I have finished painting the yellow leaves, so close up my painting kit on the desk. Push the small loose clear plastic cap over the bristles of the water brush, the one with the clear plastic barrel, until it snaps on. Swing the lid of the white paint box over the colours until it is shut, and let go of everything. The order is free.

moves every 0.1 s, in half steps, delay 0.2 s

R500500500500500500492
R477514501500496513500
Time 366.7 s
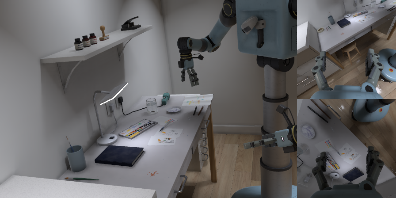C519 R538628662499600500542501409104e585588724 L572636486432541560573530562104e674597498

R442536503503492533487
R421554504504488543500
R417560503503484541491
R418564502503482533500
R422566501505480526491
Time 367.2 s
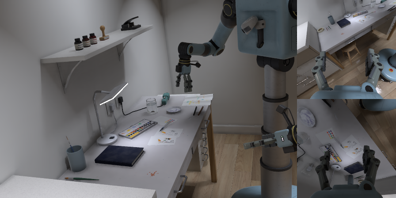C519 R526636663479598501547511412087e591594721 L572636486432541560573530562104e674597498

R425570498504478518500
R431572496503476509492
R435574497504476501500
R439578495506474492492
R441582495507472483500
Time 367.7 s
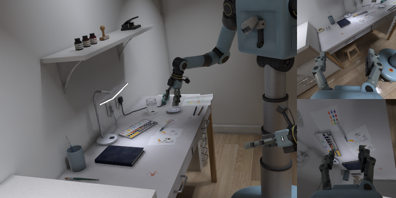C519 R506654662465594498560521423068e595605708 L572636486432541560573530562104e674597498

R445584493508472474493
R454578490509472470500
R465568491508474468500
R475552494507480472500
R484536495506486479500
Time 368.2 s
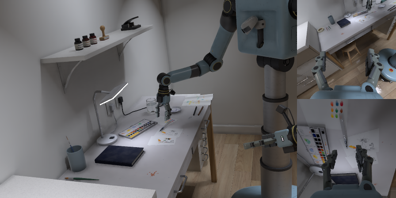C519 R493675661486599498580510441055e579609689 L572636486432541560573530562104e674597498

R490520497504492486500
R497508497
hold
hold
hold
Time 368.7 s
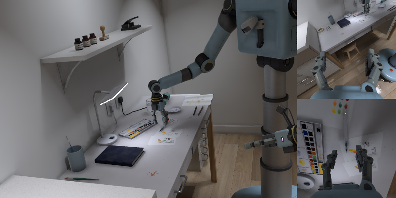C519 R489682660500600500586500449055e565606676 L572636486432541560573529562104e674597498

R508510516500500500487
R517522530500502500476
R520528535
R517526530500502500484
R511522520
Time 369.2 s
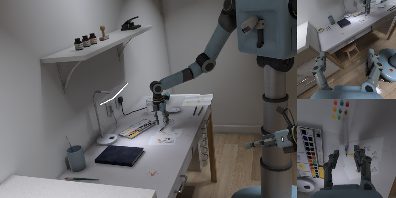C519 R491685663500600500586500448038e567606678 L572636486432541560573529562104e674597498

R503518508
R501514502
R500510500
hold
R500502500
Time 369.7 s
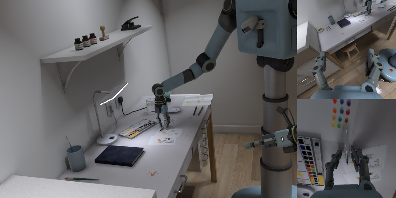C519 R493690667500600500585500448029e568606680 L572636486432541560573529562104e674597498

hold
hold
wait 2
R502502499498500501471
hold
hold
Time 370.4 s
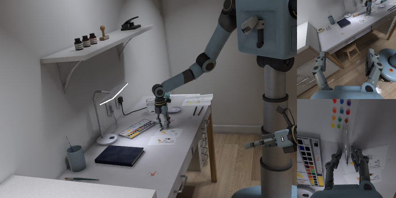C519 R493691667500600500585500448029e567606679 L572636486432541560573530562104e674597498

hold
hold
hold
R500494500 L499500503503498497490
R499470498 L489506512519486483500
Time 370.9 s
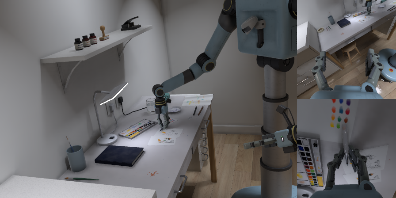C519 R493691667500600500585500448012e568606680 L572636486432541560573530562104e674597498

R501446489497502499500 L477514525537474466482
R505444458487506498500 L472518531546468457500
R511460422476508498500 L470518531548468454488
R515476396467512496500 L472520529548468454500
R516484387465512495500 L472520529548466454492
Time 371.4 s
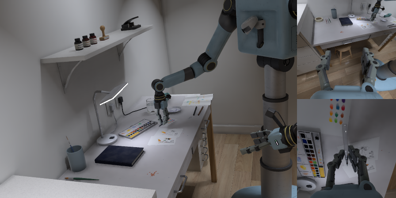C519 R494682661500600494584497446012e570607682 L567639491431543559563494577083e671600501

R516488385463514496500 L472520531546466455500
R515488383463514498500 L470518531546466455495
R516488385463514498500 L471518533548466454500
R516486385463514496500 L471518533548466454495
R516486385462516494500 L472520535546466455500
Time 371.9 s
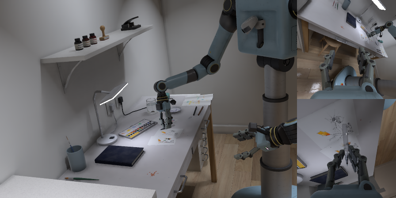C519 R497678632500593464577478441012e573610676 L560644498433546558525441577066e665605507

R515486383462518494500 L470520536546466455494
R516486385464518493500 L471520538546466455500
R516484385463518491500 L471518538545466453495
R516484385465520489500 L469518540545466453500
R516484387465522489500 L467518541545466453500
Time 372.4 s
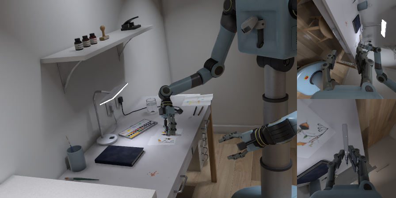C519 R501674603497578437567455441012e576612667 L552650508435550558475415546054e657610515

R514484387465522489500 L470520542545466451500
R515484389465520489500 L470520542543464452500
R513486401469518489500 L471520546543464452500
R511488416475516489500 L469520546543464452500
R508490438480512492500 L469518546543464452500
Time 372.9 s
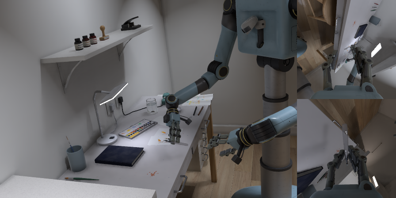C519 R504670574491555417551431449012e579613653 L544655519440554559432427498051e648612523

R507494458485510494500 L470520548540464450500
R504498480 L469520551538464449500
R503498490 L469518551538464449500
L469520551538464449500
L471520550538464449500
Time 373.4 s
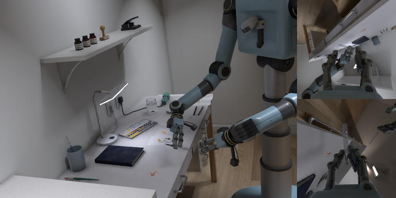C519 R506669562486545411544422454012e580612646 L536661531446558561416472453051e637613531

L471520552537462447500
L470520555534462446500
L470520555534464446500
L470520555533466447500
L474518547528468452500
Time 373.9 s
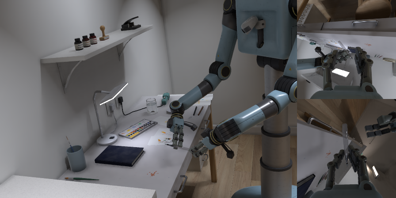C519 R506669561487545412544422454012e580612645 L529666544454561564433523429051e626611539

L478512539524472460500
L487510530519480470500
L490506520513486481500
L495504510505492490500
hold
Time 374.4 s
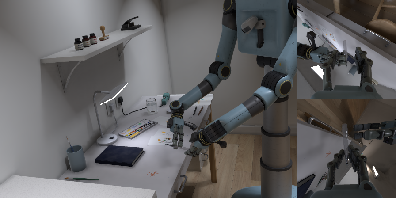C519 R506669561487545412544422454012e580612645 L522670556462562569471563427051e614605541

L500498500500500500500
hold
hold
hold
hold
